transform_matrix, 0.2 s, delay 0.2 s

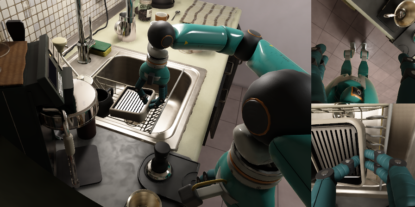R 415 -542 29, 5 -4 -100, -84 54 -6, 3, tips 0 -12 144, 12 8 146, -12 8 146. L 434 -67 184, 0 0 -100, 0 -100 0, 126, tips 0 75 145, 12 -74 147, -12 -74 147. Camera 605 73 565, -25 -72 -64, -96 25 9
right matrix: -0.540 -0.840 0.050 0.415 -0.842 0.538 -0.039 -0.542 0.006 -0.063 -0.998 0.029; gripper: 0.003; thumb: 0.000 -0.012 0.144; index: 0.012 0.008 0.146; middle: -0.012 0.008 0.146
left matrix: 1.000 0.001 0.000 0.434 0.001 -1.000 0.000 -0.067 0.000 0.000 -1.000 0.184; gripper: 0.126; thumb: 0.000 0.075 0.145; index: 0.012 -0.074 0.147; middle: -0.012 -0.074 0.147

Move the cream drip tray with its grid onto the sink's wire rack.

right matrix: -0.533 -0.842 -0.086 0.416 -0.846 0.530 0.052 -0.544 0.002 0.100 -0.995 0.006; gripper: 0.000; thumb: 0.000 0.015 0.128; index: 0.012 -0.013 0.135; middle: -0.012 -0.013 0.135
